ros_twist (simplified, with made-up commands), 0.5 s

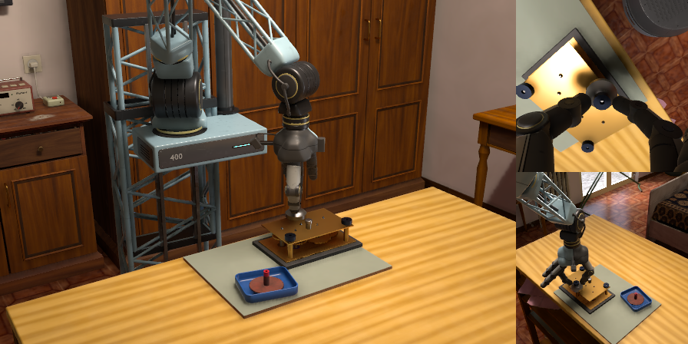R 605 76 108, 0 1 -100, -80 60 1, 28, tips 0 -27 175, 30 125 157, 0 24 178, -30 125 157. Camera 1799 -636 699, -83 43 -35, 46 89 -1

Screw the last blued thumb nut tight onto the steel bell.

twist: {linear: {x: 0.000, y: -0.001, z: -0.002}, angular: {x: 0.00, y: 0.00, z: -0.01}}
gripper: {position: 0.020}
thumb: {thumb_x: 0.000, thumb_y: 0.008, thumb_z: 0.000}
index: {index_x: 0.000, index_y: 0.000, index_z: 0.000}
middle: {middle_x: 0.000, middle_y: -0.008, middle_z: 0.000}
ring: {ring_x: 0.000, ring_y: 0.000, ring_z: 0.000}
